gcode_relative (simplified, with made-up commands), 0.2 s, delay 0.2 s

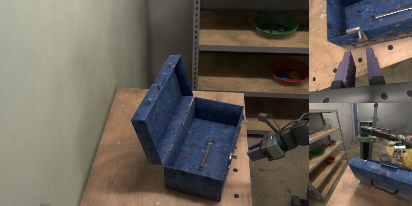R 641 448 177, 77 -3 -63, -21 -96 -21, 22. Base. Camera 815 1351 1164, 13 -75 -65, -99 -13 -5

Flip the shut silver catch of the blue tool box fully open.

G91 G1 X-0.4 Y0.2 Z-12.6
